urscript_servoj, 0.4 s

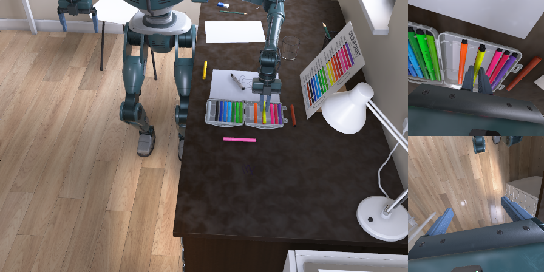R joints 114 52 -88 108 -69 105 -120, 400 -222 1064, -1 -1 -100, 0 100 -1, 110. L joints 75 74 -93 82 86 -58 9, 486 500 781, 25 0 -97, 0 100 0, 11. Torso joints 329. Base. Camera 1853 335 1937, -72 -4 -70, -6 100 1
servoj([1.9849, 0.8996, -1.5318, 1.8894, -1.2002, 1.8387, -2.0975]) # right
rq_move(0) # right
servoj([1.3106, 1.2914, -1.6287, 1.4304, 1.4958, -1.0117, 0.1629]) # left
rq_move(229) # left
set_torso([0.329])
set_base([0.000, 0.000, 0.0000])

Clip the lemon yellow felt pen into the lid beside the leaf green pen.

servoj([1.9852, 0.8987, -1.5316, 1.8882, -1.1998, 1.8394, -2.0977]) # right
servoj([1.3284, 1.2932, -1.6160, 1.4960, 1.4642, -1.0520, 0.2286]) # left
rq_move(239) # left
